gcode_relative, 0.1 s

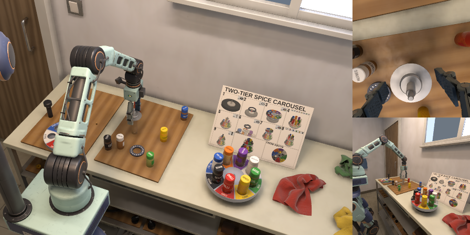R 593 18 131, 0 0 -100, 100 7 0, 90. Base. Camera -556 -506 1302, 70 19 -68, 32 -94 6

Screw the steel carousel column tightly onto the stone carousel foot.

G91 G1 X-0.4 Y0.0 Z-0.2 A0.0 B0.0 C0.0 S62.4
